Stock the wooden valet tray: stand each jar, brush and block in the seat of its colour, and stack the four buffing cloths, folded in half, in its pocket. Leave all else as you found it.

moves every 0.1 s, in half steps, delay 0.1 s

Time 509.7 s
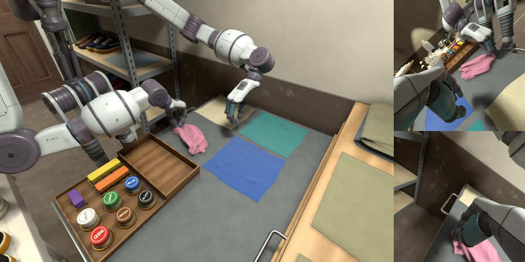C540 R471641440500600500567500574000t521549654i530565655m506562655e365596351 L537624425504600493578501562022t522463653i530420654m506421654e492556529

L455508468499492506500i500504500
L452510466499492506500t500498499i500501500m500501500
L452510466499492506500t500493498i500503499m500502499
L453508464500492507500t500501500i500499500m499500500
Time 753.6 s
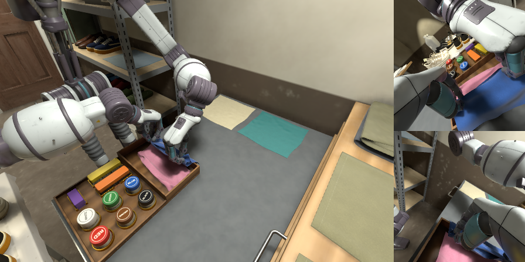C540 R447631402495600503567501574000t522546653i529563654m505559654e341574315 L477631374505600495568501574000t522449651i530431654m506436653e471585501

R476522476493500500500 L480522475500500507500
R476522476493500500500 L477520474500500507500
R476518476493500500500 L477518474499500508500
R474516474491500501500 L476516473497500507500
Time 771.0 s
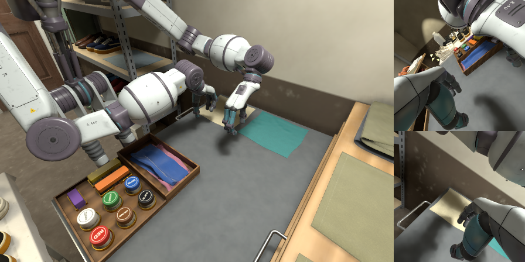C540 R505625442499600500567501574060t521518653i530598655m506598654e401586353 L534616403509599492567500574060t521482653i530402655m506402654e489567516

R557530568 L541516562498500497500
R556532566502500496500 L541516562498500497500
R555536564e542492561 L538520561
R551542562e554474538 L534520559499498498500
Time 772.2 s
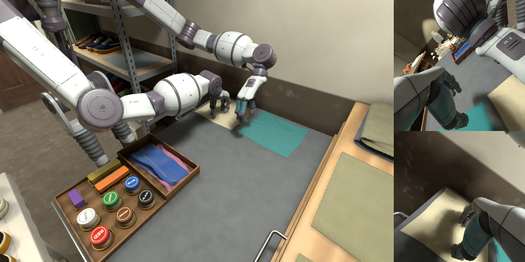C540 R525644466501600501567499574060t521518653i530598655m506598654e425577369 L550623428513598488567500574060t521482653i530402655m506402654e487563529

hold
hold
hold
R500506500
R500510500
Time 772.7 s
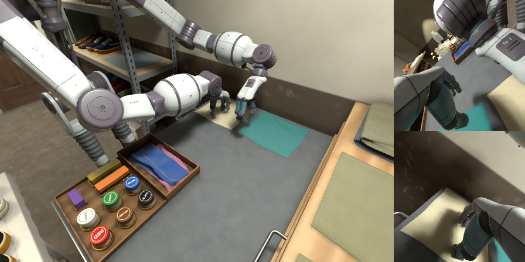C540 R525644466501600501568499574060t521518653i530598655m506598654e425577369 L550623428513598488567500574060t521482653i530402655m506402654e487563529

R498514501
R498512501
R499512498
R499510498
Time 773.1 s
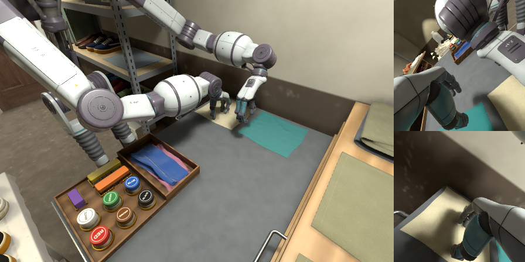C540 R525645466501600501568499574060t521517653i530598655m506598654e424577370 L550623428513598488567500574060t521482653i530402655m506402654e487563529

R499508498
hold
hold
Rm500501501
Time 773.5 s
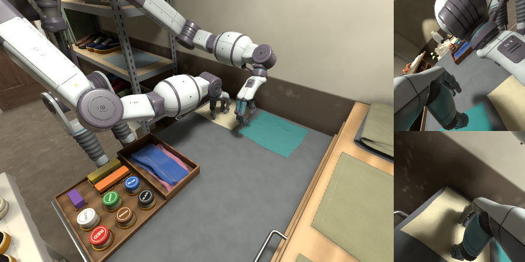C540 R525645466501600501568499574060t521518653i530598654m506598654e424577370 L550624428513598488567500574060t521482653i530402655m506402654e486563529

Rt501500501
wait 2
R499506498t501500500
R497506495
R494506492
R488504486
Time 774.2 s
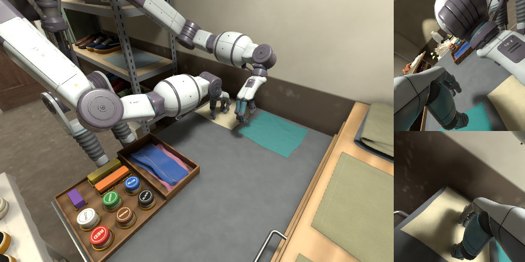C540 R525645466501600501568499574060t521518653i530598655m506598655e424577370 L550624428513598488567500574060t521482653i530402655m506402654e486563529

R485504481
R481506477
R480506475m500497500
R479506473t500498500m500496500
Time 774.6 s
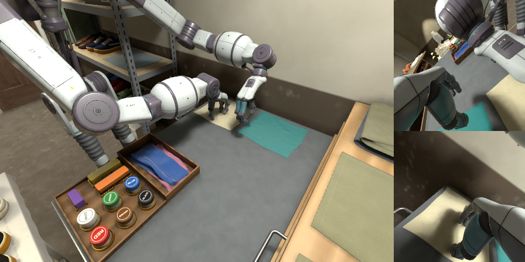C540 R523645463501600501567498574061t522519653i530598655m506601655e422578366 L550623428513598488567500574060t521482653i530402655m506402654e487563529

R479506473m500496499
R479506473m500496499
R479506473m500496499
R480506475500498500500t499496500m500499500
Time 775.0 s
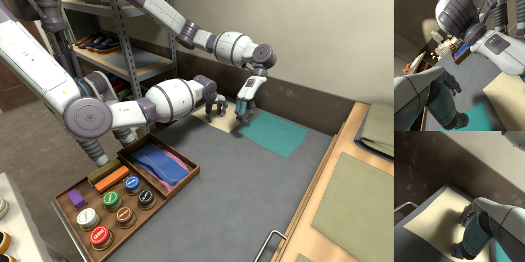C540 R519645458501600501568499574058t522520653i530598655m506598654e418579361 L550623428513598488567500574060t521482653i530402655m506402654e487563529

R480506475m500501500
R478506476t499495500
R480506475t499495500
R482506478t499494500
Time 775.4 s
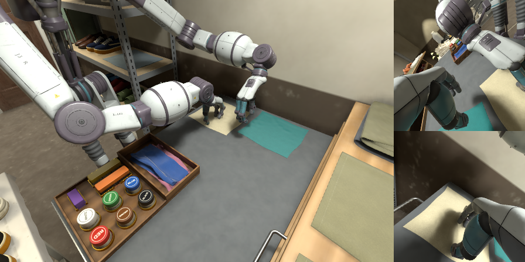C540 R515645454501600501567498574057t522520653i530598655m506598654e414580357 L550623428513598488567500574060t521482653i530402655m506402654e487563529

R486506483t499494500
R489506488
R494506492t500494500
R497506495
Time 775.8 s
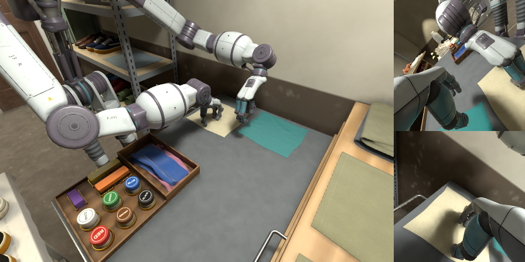C540 R513645451501600501567498574059t521519653i530598655m506598654e412580353 L550623428513598488567500574060t521482653i530402655m506402654e487563529

Rt500493501
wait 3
R499502498t499493500 L500502503501500502500
R497496500 L497506507
R498482501500500500500 L495512513504500502500
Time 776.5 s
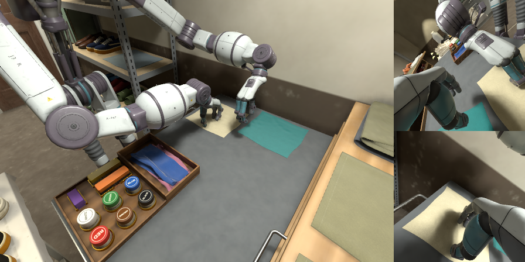C540 R512645450501600501567499574061t521517653i530598655m506598654e412580353 L550624428513598488567500574060t521482653i530402655m506402654e487563529

R499470508t500499500i500499500 L492516520505500504500
R497468524t501507500i500497500m500499500 L489520530506500505500
R491478540t501502500i500501500m500501500 L484524536506500508500
R488488552t501501500i500499500m500500501 L481524540506500508500
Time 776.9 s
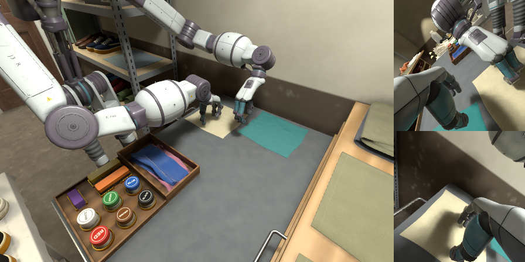C540 R512641452501600501567499574063t521514653i530597655m506598654e412579353 L549626432510599491567500574060t521482653i530402655m506402654e486563530

R487496555t500502500i500502500m500501500 L480522538506500508500
R487498555 L480522538506500508500
R489500554t500502500 L479524539506500508500
R488500552 L481522540505500507500
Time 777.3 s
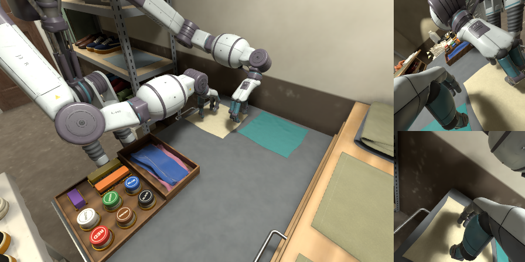C540 R510639462501600501567499574061t521517653i530598655m506598654e414581359 L544631440505600495567501574060t521482653i530402655m506402654e484563534

R489500554 L482524537505500507500
R489504554 L482532530505500507500
R489508551 L486538522
R491520536 L492540513
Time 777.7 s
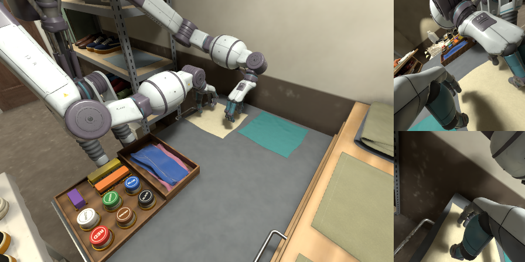C540 R507639473501600501567499574061t521517653i530598655m506598654e415583367 L541636447500600498567501574060t521482653i530402655m506402654e481563538

R495528518 L498534504501500502500
R499526506 L500524500
R500518500 L502516499
R500508500
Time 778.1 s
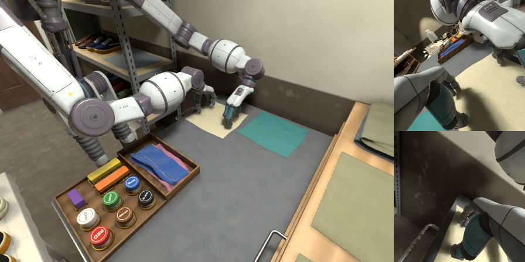C540 R506644478501600501567499574061t521517653i530598655m506598654e414585372 L540643449499600499567502574060t521482653i530402655m506402654e480565537

hold
hold
hold
hold
